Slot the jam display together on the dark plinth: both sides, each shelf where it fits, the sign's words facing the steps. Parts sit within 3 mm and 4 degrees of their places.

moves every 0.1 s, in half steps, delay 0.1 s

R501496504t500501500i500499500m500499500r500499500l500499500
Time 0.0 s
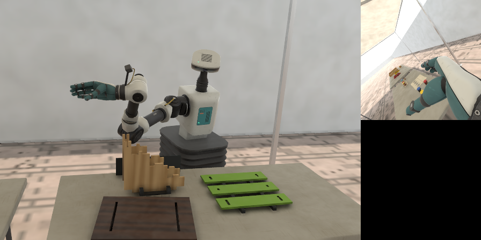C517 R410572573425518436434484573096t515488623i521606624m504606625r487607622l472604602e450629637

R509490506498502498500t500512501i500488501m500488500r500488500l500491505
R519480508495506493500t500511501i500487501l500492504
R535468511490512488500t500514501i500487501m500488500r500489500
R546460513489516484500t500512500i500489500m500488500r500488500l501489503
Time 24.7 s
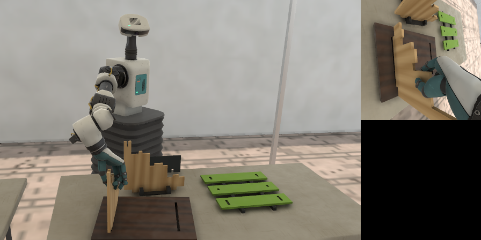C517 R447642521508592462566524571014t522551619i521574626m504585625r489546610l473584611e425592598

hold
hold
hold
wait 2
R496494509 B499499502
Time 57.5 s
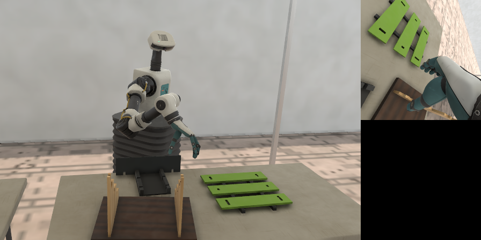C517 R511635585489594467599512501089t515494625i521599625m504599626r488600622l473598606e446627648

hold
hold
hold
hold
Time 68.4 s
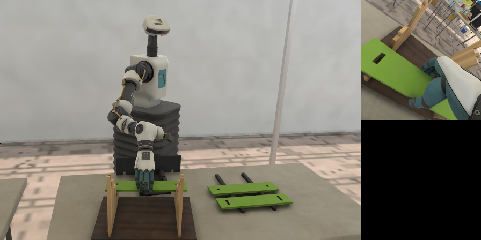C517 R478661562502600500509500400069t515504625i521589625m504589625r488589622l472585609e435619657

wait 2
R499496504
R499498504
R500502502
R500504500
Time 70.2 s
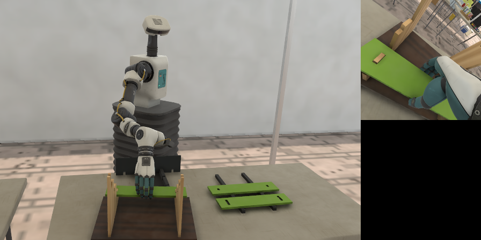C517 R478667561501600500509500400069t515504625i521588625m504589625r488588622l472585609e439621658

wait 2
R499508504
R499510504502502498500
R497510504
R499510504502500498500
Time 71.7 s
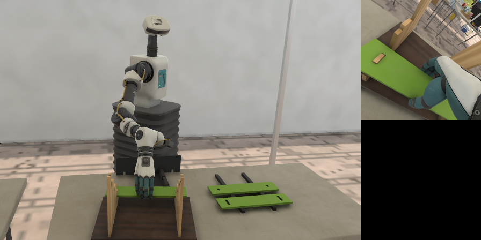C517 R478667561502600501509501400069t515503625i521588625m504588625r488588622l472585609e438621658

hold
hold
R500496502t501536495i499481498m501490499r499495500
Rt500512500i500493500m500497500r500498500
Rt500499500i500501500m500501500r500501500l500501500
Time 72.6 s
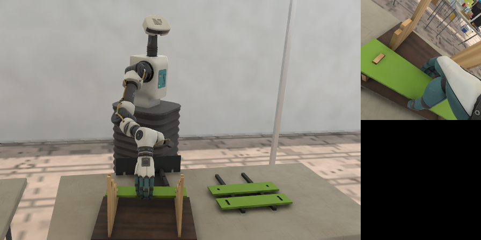C517 R478667561502600501509501400079t515498625i521592625m504592625r488593622l472591608e438621658

Rt500496500i500506500l500508496
Rl500502499
Rr499501500
hold
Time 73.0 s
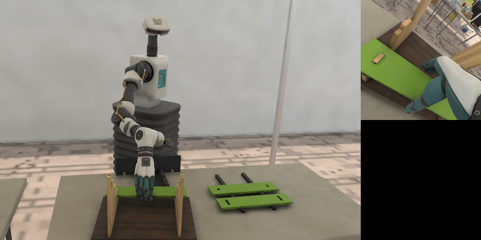C517 R478667561502600501509501400094t515492624i521602626m504601625r487601622l472599605e439621658

hold
R499494506t500502500i500498500m500498500r500498500l500501500
R498492508
R498476508502502500500t500503501i500501500
R500456508t500514502i500496501m500496500
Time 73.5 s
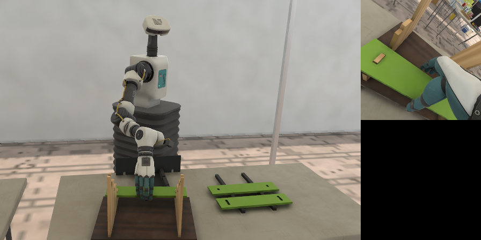C517 R478666562501600501508501400090t515494625i521600626m504599625r487600622l472600605e437621658

R508438514500504500500t499500500i500499500m500500501
R511434525498506500500
R517428536498510502500t500493498m500502500
R520428545500512502500t500497499
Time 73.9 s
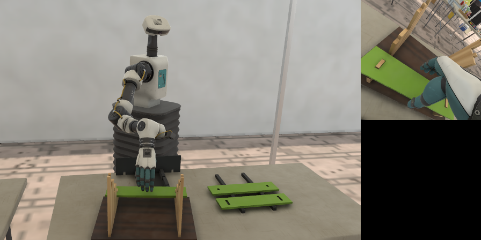C517 R480655565502600500505500400087t515496625i521599626m504599626r487599622l472600605e433618657

R522434543500510502500
R517448536500508502500
R513464525500506500500
R507476516500504500500
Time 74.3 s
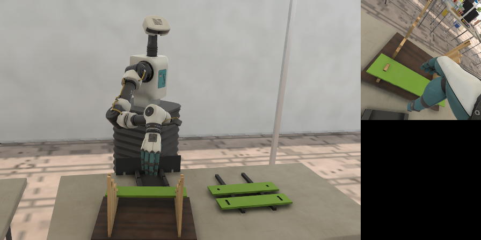C517 R484643572500600500498500400089t515495624i521599626m504599625r487599622l472600605e432617656

hold
hold
hold
hold
B504501503
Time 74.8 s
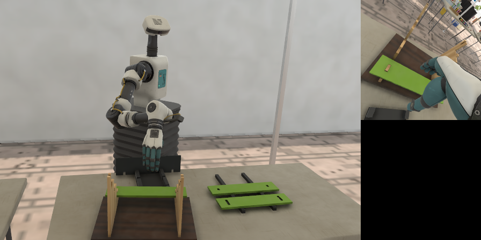C517 R485641573500600500496500400089t515495624i521599626m504599625r487599622l472600605e433617656

B512502509
B522504516
B530506521
B536507526
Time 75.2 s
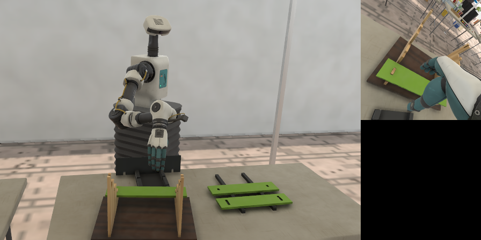C517 R500641572501600500501500400089t515495624i521599626m504599625r487599622l472600605e446617653

B542508531
B546509534
B547510534
B547510535
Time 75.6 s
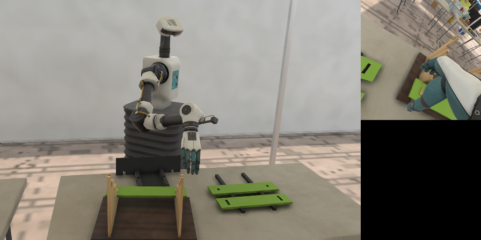C517 R538642570500600500510500401089t515495624i521599626m504599625r487599622l472600605e475617646

B547510535
B544509533
B539508529
B533506524
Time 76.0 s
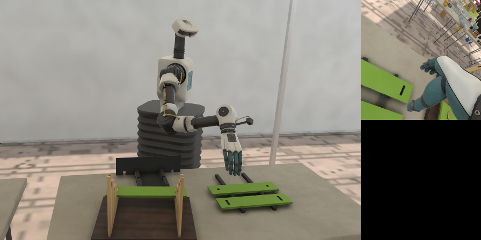C517 R572642573500600500519500402089t515495624i521599626m504599625r487599622l472600605e505617642

B527505519
R495494503 B518503513
B509502507
hold
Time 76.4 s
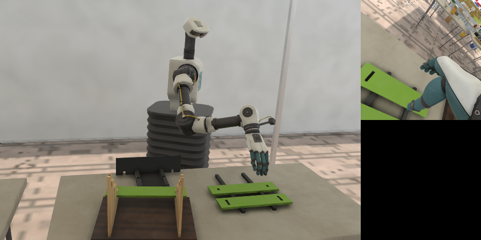C517 R592642576500600500524500403089t515495624i521599626m504599625r487599622l472600605e518617641

hold
hold
hold
hold
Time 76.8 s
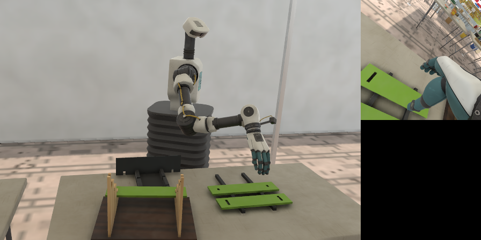C517 R591641576500600500524500403089t515495624i521599626m504599625r487599622l472600605e519617641

hold
hold
hold
R497498504
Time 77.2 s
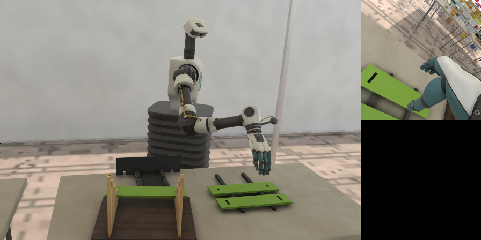C517 R591641576500600500524500403089t515495624i521599626m504599625r487599622l472600605e519617641

R497506504
R500520502
R500540502
R499560504
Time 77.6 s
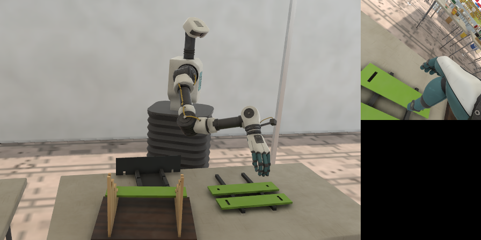C517 R591645576500600500524500403089t515495624i521599626m504599625r487599622l472600605e519619642

R499574504
R499580504
R499572504
R497560504
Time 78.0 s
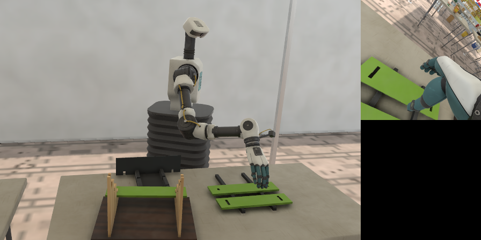C517 R591660576500600500524500403089t515495624i521599626m504599625r487599622l472600605e519625647

R500540502
R500522502
R500506502
hold
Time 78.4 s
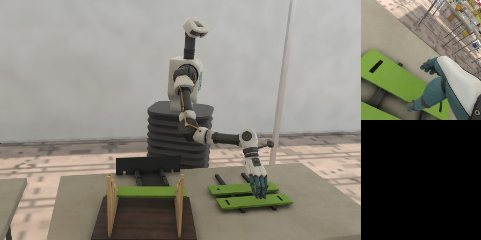C517 R591669576500600500524500403089t515495624i521599626m504599625r487599622l472600605e520628649

hold
R499504504
R499514504
R499528504
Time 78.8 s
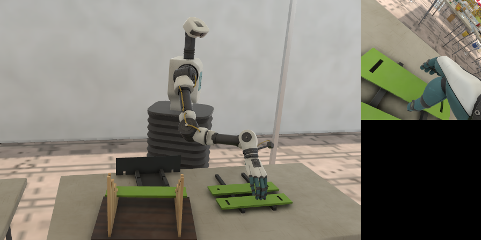C517 R591671576500600500524500403089t515495624i521599626m504599625r487599622l472600605e520629650

R502538502
R502540502
R500534502500500500500
R498518502
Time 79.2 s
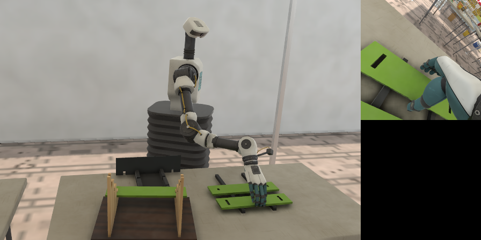C517 R592679576500600500524500403089t515495624i521599626m504599625r487599622l472600605e523631653

R500508502
hold
hold
hold
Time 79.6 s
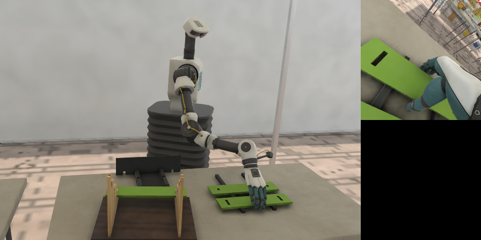C517 R592680576500600500524500403089t515495624i521599626m504599625r487599622l472600605e523632653

Rt500506500i500495500m500494500r500494500l500496502
Rt500512500i500489500m500488500r500488500l500490504
Rt500511500i500490500m500488500r500488500l500490504
Rt500504500i500492500m500495500r500495500l500494502
Rt500508501i500499500m500499500l500498501
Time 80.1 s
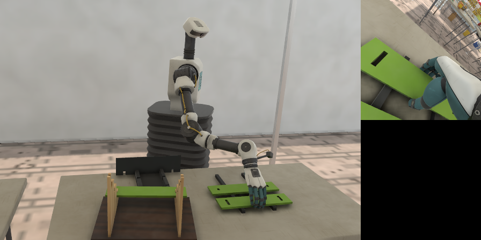C517 R592680576500600500524500403073t515501624i521589626m504589625r487589622l472589609e523632653

Rt501528499i500491501m500495500r500498500
R497496504t502545493i500482500m500490499r500496500
Rt503547490i500477498m500487498r500494500
Ri500475498m500485498r501493500l500499500
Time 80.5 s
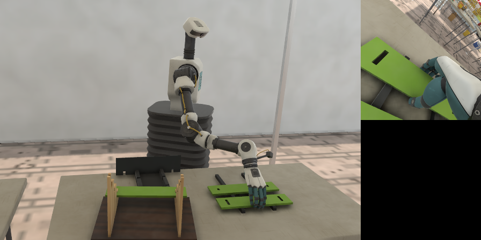C517 R592680576500600500524500403069t516506625i521591626m504591625r487590622l472589609e523632653

Rt502545490i500474498
R500496502t501544490
hold
hold
R500488502
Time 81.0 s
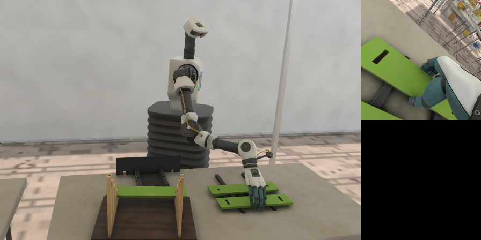C517 R592680576500600500524500403069t517506625i521591626m504591625r488590622l472588609e523631653

R499476504
R499458506500498500500
R500446512500496500500t500544490i500475498m501485498
R502426523500492500500
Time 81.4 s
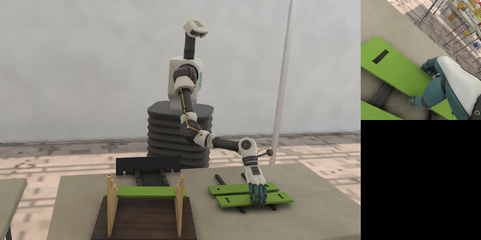C517 R592674577500600500525500403069t516506625i521591626m504591625r488590622l472588609e521630651

R506412534500490500500
R506406542500486500500t499543491
R509408549500484500500t500542491i499476498m500486498
R508408553500482500500
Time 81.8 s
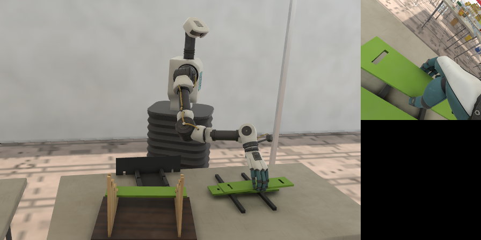C517 R593659583500600500532500405069t515506625i521590626m504590625r488590622l472588609e514624646

R510406555500480500500t501542492i499478499
R509414549500482500500t501541492m500487498r500494500
R508430540500486500500t500540492i500479499
R504450529502490500500t500540493
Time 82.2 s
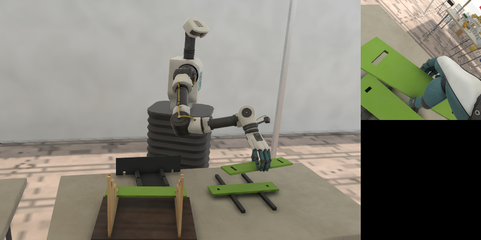C517 R595641594500600499545499411069t515505625i520590626m504590625r487590622l472588609e509616640

R504466519502494500500
R500482510
hold
Rt501543491i500477498
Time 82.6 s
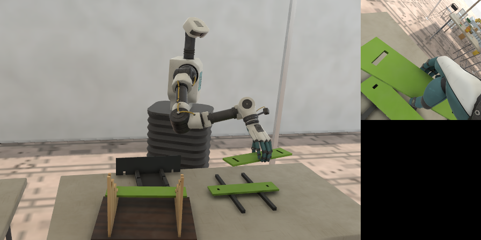C517 R595637596500600500547500412070t515505625i521590626m504590625r487590622l472588609e508613638

hold
Rt502544491m501486499r501493500
Rt501542492i500478499m501487499 B499499498
Rt501540493r501494500 B496495493
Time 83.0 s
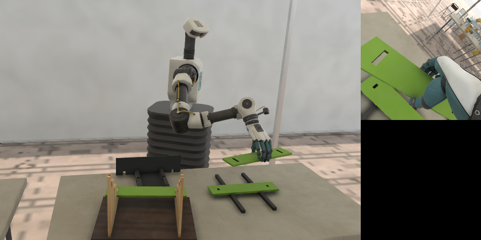C517 R595637596500600500547500412069t515505625i521590625m504590625r488590622l472588609e508613638

Rt501539493i499479499r500494500 B491490485
R496496499 B486485477
B482480470
B479476464
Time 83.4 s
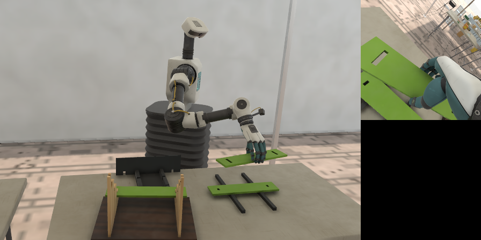C517 R582637589500600500543500410070t515505625i521590625m505590625r487590622l472588609e494612635

B476473458
B473471455
B472469453
B471469452
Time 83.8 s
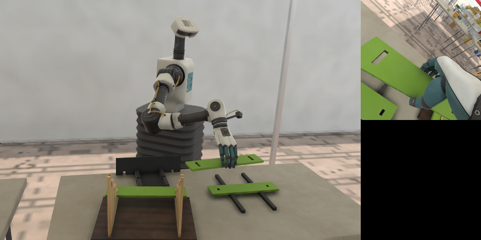C517 R547637573500600500531500405070t515505625i521590625m504590625r487590622l472588609e464613630

Rt501538494i500480500m500488499 B472470453
B473471454
B475473457
Rt502541492i500477499m500486498 B478476463
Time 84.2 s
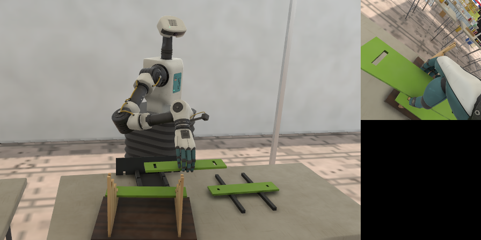C517 R506637561500600500517500401070t515506625i521590626m504590625r487590622l472588609e433613629

Rt502544490i500476498r501493500 B482480470
Rt502545490i499475498m500485498 B486484476
R506496503500500502500 B491489483
R506496501t502544490i499476498r500493500 B495494491
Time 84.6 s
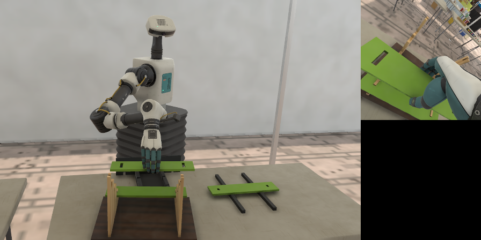C517 R479637557501600500508500400069t515506625i520590626m504590625r488590622l472588609e416613630

Rt502543491m501486498
Rt502542492i500477499
Rt502539493i500479499m501487498r501494500
Rt501536494i500480499m500488498
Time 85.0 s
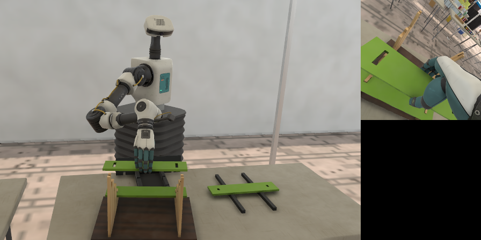C517 R478637557500600500508500400069t515506625i520590626m504590625r487590622l472588609e416614631

Rt501537494m500488499
hold
hold
hold
